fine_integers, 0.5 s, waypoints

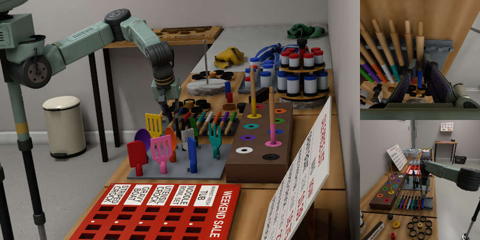R 689 -18 49, 6 31 -95, -99 11 -3, 13. Base. Camera 948 -1878 655, -12 94 -31, 99 10 -8
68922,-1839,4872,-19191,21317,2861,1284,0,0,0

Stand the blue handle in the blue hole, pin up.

76241,-6928,11947,-22094,15612,-2613,4,-3,1,0
